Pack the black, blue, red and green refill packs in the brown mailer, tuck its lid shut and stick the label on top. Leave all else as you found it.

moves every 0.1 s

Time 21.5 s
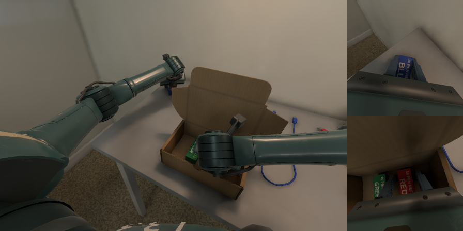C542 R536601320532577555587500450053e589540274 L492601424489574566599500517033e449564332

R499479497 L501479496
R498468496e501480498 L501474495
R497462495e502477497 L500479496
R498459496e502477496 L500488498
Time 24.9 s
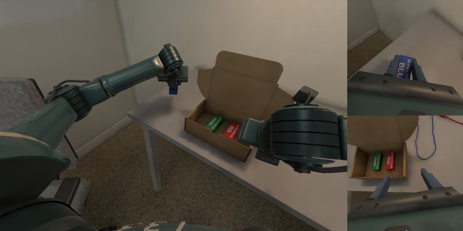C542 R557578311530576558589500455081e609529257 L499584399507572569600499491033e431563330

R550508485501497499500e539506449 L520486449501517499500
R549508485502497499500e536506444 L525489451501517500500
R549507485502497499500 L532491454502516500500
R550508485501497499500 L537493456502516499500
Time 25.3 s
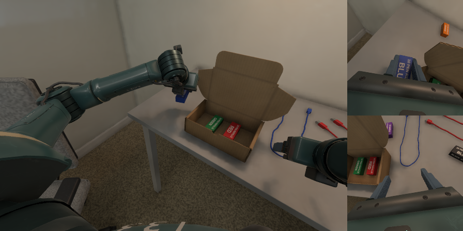C542 R578582304527574562591500459081e624532233 L511579379524570568595500467033e427563329

R549508485501497499500 L540496460501516499500
R549508485501497499500 L543498462501515499500
R549508485501498499500 L543499465502514499500
R550508485502498499500 L541499467502514499500
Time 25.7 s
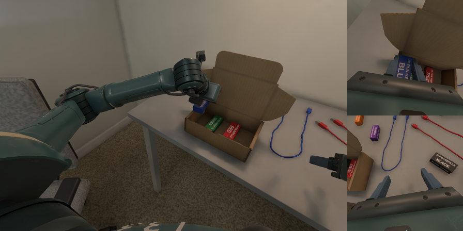C542 R599585297525572564593500463081e630538206 L529579363539568562585500447033e436565330

R549508485502497499500 L533499473501512499500
R549508485501497499500 L524499480501508499500
R548508485501497499500 L512500490
R545508486501497499500 L504500497500501500500
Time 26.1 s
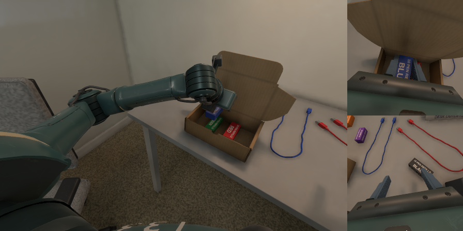C542 R620589291523570567595500468081e627542184 L538578356545567559580500439033e443567331

R536506489501498499500
R525504492501498500500
R513502496500499500500
hold
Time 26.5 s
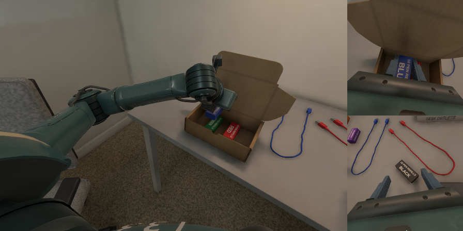C542 R629590288522570569595500470081e624543177 L538578356545567559579500439033e443567331

hold
hold
hold
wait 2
R499500501
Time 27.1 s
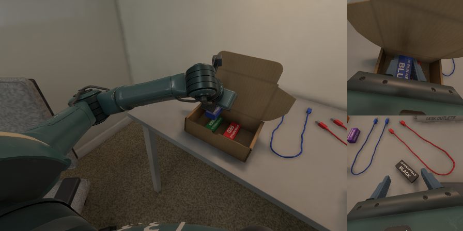C542 R629590288522570568595500470081e625543177 L538578356545567559579500439033e443567331

hold
hold
hold
R502509508 L503508507500499500500
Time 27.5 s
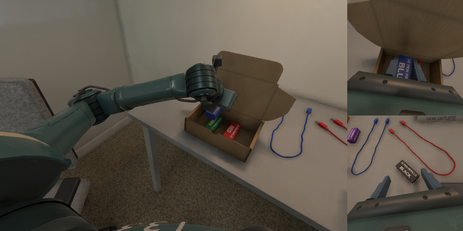C542 R629590289522570568595500470081e625543177 L538579356545567559580500439033e443567331

R503517516500501500500 L506516513500498500500e504504499
R504523522500502500500e508498527 L507523512e502506498
R504522522 L504524507500499500500e500509497
R503517518 L502524503e499510496
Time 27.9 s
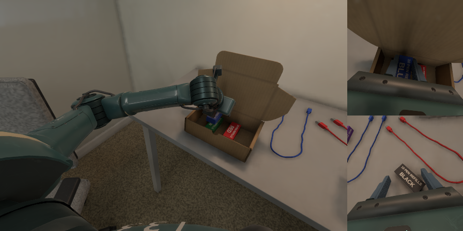C542 R631600298523570568595500468081e628543188 L540588361544567560581500441033e444569330

R503513512 L501521501e498509496
R502507507 L500517500
L499514500
L500507500
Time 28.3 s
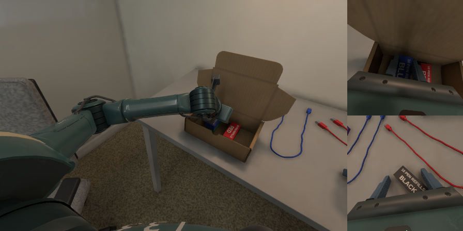C542 R632602300523570568595500468081e629543192 L540595361544567560581500441033e443573329

hold
hold
hold
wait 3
R501500500
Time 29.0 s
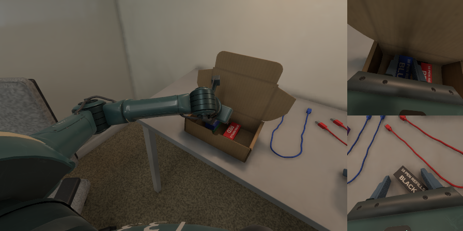C542 R632602300523570568595500468081e629543192 L541595361543567560581500441033e444573329

hold
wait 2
L500500500
hold
hold
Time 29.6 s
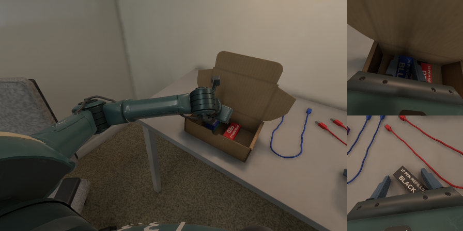C542 R632602300523570568595500468081e629543192 L541595361543567560581500441033e444573329

hold
R500500500500501500460 L500500500500500500521
R500500500500501500460
R499500500500500500460 L500500500
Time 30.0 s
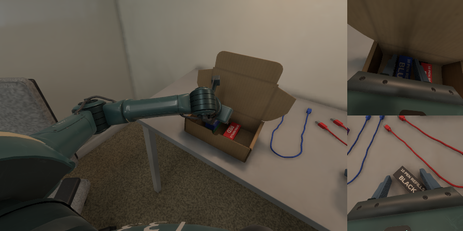C542 R632602300524570568594500467072e629543192 L541595361543567560581500441047e444573329

R500500500500499500460
R500500499500500500467
hold
hold
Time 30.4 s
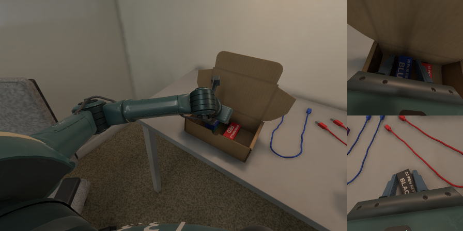C542 R632602300524570568594500467036e629543192 L541595361544567560581500441054e444573329

hold
hold
hold
R499489498500500500497 L498487498
R498477497500500500497 L496475496
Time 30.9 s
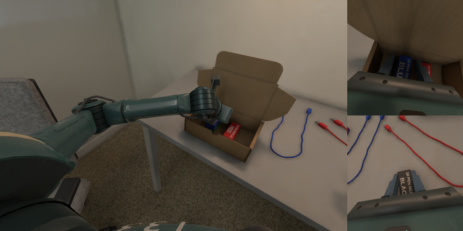C542 R631601299524570568594500467033e629543191 L540593361543567560581500441054e443572329

R495474499 L494469496500503501500
R490479502500502500500 L493472497500506502500
R482484508501504500500 L493476500500510503500
R474488513501506500500 L492482502499514505500
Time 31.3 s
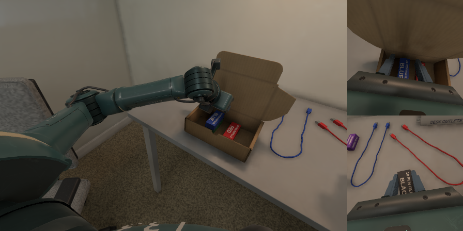C542 R627591300526569568593500464033e629541192 L537581359547569556575502434054e441566331

R465489518501507500500 L491484504499516506500
R459488521501508499500e503492545 L491486504499517506500
R456488523501508499500e500490554 L491486504499518506500
R456489524501508500500e495491558 L490487505500518506500
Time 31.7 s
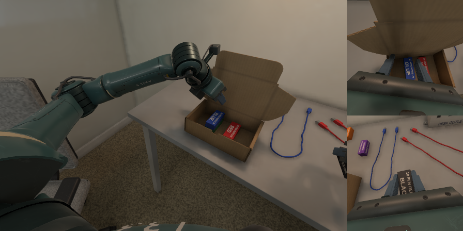C542 R611586309534568565589499454033e630539210 L534575361552574542556507418054e435560332

R457491525501507500500e491494558 L489487504500518507500
R457492526501506500500e484495560 L490487504499518507500
R457494527501505500500e480496558 L490486505499517506500
R457495527501503500500e476497554 L489487504499517506500
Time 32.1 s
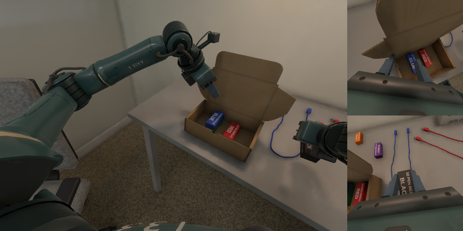C542 R592583320540567562584500446033e624537236 L529569362554580527532510406054e433555332

R456496528500502500500e471497552 L489486504500518507500
R456497528500502500500e469499548 L489486504500518507500
R457497529500502500500e466498544 L489487504499518507500
R457497528501502500500 L489486505499518507500
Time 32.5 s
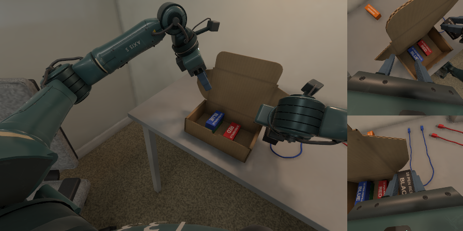C542 R573582333542567561582500443033e610535257 L524563364551585512505511401054e434550333

R459498527 L490488506499518506500
R462498526500501500500 L492488508500517506500
R469498521500501500500 L493491511500517507500
R478499514 L495493515499518507500
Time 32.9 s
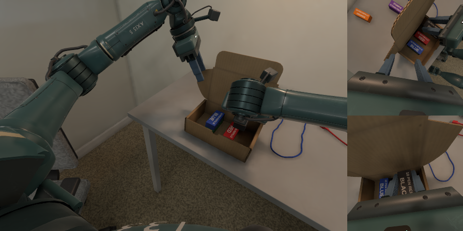C542 R558580344544567560581499441033e595536270 L520558367544590498478509403054e440545335

R488499507 L499495519499518507500
L501497523500517507500
L502499524500517506500
L503499524500516506500
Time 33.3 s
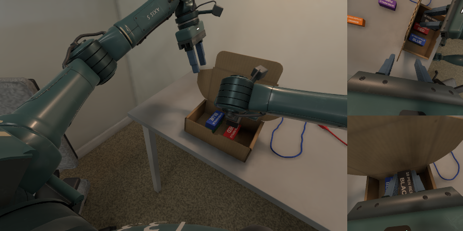C542 R554580345544567560581500441033e592536272 L520556376532594486452503412054e455537335

L503500520500512505500
L501500514501508503500
R500500500500501500500 L499500508501504502500
hold
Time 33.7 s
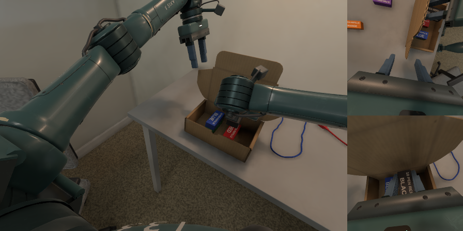C542 R554580345544567560581500441033e592536272 L521556382525595482441500420054e470529332

hold
hold
R504510504500501500500
R507521507500502500500
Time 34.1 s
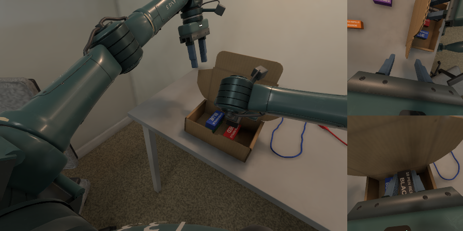C542 R555582346545567559580500440033e592537272 L521556382525595482441500419054e470529332

R506528506
R503529503
R501524501e497510502
R500518500
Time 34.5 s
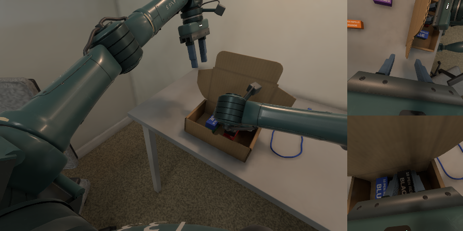C542 R557593348546567559579500439033e591543273 L521556382525595482441500419054e470529332

R500509500
hold
hold
R500500500500500500521
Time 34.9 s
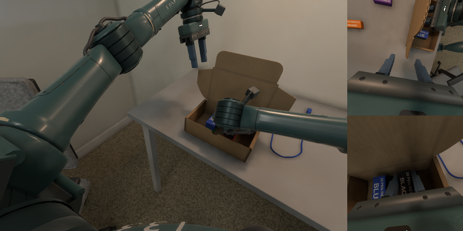C542 R557595348545567559579500439033e591544273 L521556382525595482441500419054e470529332

hold
hold
R500500500
hold
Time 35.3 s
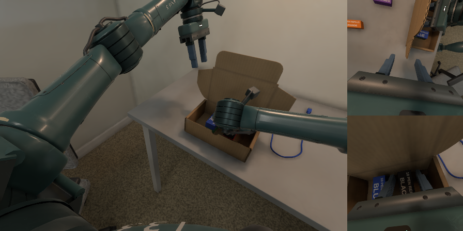C542 R557596348545567559579500439054e591544273 L521556382525595482441500419054e470529332

hold
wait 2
R498486498
R497471495
R500462491499498500500
